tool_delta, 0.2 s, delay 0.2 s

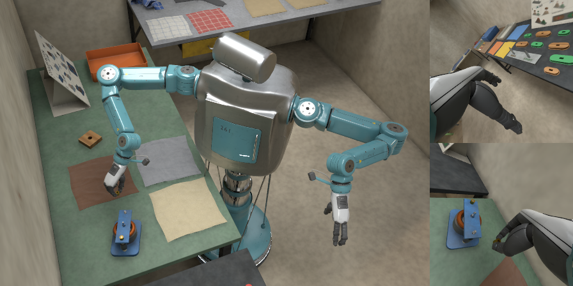R -337 1336 966, 0 100 0, -64 0 -77, 1, tips 15 35 124, 16 58 126, 6 44 64. L 425 1179 729, 0 100 0, -12 0 99, 96, tips 15 12 123, 21 -106 124, 4 -106 125. Base. Camera 1512, 2 73 68, 100 -3 0

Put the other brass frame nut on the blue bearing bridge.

R500500500500500500499t502514495i503486495m500500500 L500500500500500500500 B500500526
